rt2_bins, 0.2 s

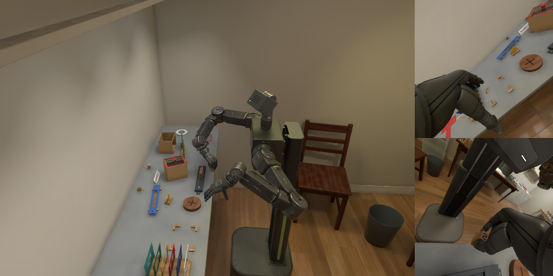R 364 -42 964, 0 1 -100, -86 51 1, 9, tips 12 24 105, 13 54 105, 5 37 60, -8 34 53, -18 33 48. L 301 422 1128, 0 0 -100, -100 0 0, 81, tips 13 10 103, 18 -89 104, 3 -90 105, -11 -90 102, -24 -88 86. Base. Camera 222 1472 2079, 10 -86 -50, -99 -10 -2

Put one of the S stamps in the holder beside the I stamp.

0 128 128 128 128 128 128 255 128 128 128 128 128 128 128 128 128 128 128 128 128 128 128 128 128 128 128 128 128 0 128 128 128 128 128 128 128 128 128 128 128 128 128 128 128 139 90 152
